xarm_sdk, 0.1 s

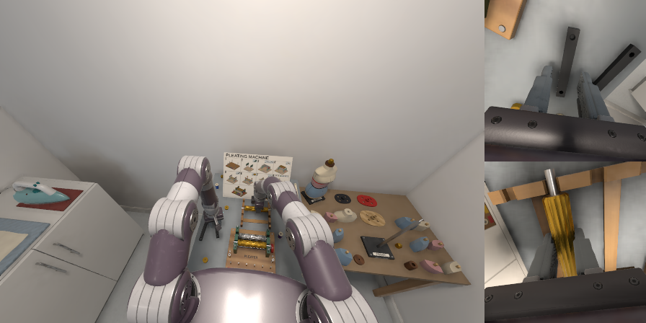R 541 -38 31, 1 -1 -100, -100 -1 -1, 26. L 415 195 52, 0 0 -100, -34 94 0, 36. Base. Camera 27 9 920, 72 7 -69, 10 -100 0
right.set_servo_cartesian([541.4, -38.1, 31.5, -179.5, -0.4, -89.4])
right.set_gripper_position(236)
left.set_servo_cartesian([415.2, 194.8, 52.3, -179.9, -0.2, -160.1])
left.set_gripper_position(330)
base.move(0.0, 0.0, 0.0)

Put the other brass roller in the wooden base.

right.set_servo_cartesian([537.7, -37.1, 58.2, -179.4, -0.3, -89.4])
right.set_gripper_position(118)
left.set_servo_cartesian([415.1, 194.7, 52.6, -179.9, -0.2, -160.1])
